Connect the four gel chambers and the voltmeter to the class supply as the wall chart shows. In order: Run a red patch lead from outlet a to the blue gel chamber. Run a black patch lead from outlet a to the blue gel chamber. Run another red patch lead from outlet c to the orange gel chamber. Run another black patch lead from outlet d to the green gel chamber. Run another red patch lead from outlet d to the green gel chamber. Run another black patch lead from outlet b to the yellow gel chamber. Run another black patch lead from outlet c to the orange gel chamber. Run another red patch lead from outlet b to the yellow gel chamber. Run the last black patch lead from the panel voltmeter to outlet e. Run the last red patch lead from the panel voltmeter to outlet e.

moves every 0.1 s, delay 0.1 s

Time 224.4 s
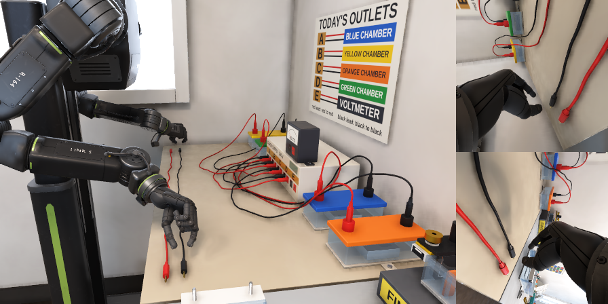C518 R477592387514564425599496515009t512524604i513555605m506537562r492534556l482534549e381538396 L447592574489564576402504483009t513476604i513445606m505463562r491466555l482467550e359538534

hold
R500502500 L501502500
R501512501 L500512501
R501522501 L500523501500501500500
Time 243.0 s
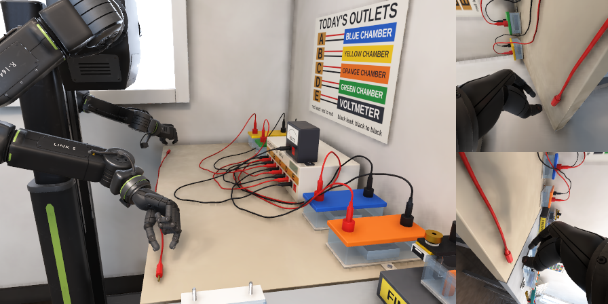C518 R469592385515564425599496516009t513524604i513555605m506537562r492534555l482533550e377530390 L438592571489564576402504483009t513476605i513445606m506463562r492466555l482468550e352530533

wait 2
R501500500
hold
L500501499
R497506500 L497506496500503500500
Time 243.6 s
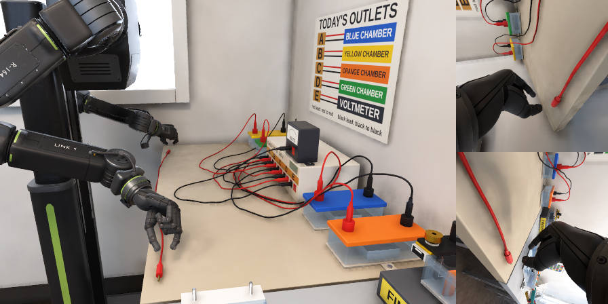C518 R469592385515564425599496516009t513524604i513555605m506537562r492534555l482533550e378530390 L438592571489564576402504483009t513476605i513445606m506463562r492466555l482468550e353531533

R493514501 L493512493500507500500
R491520501500499500500 L491518492500512500500
R493522501 L491521493499515500500
R495519500 L494521495499514500500
